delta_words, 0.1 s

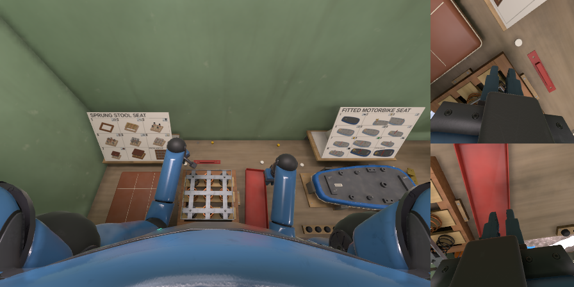R 276 781 260, 0 100 0, 100 0 0, 16. L -185 783 365, -12 99 12, 71 0 71, 16. Base. Head 0 58. Camera 947, 0 85 53, 100 0 0

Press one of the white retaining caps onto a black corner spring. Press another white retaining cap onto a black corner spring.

R right 2 down 1 away 1 tipaway 0 L right 2 away 1 tipaway 0 B500500500
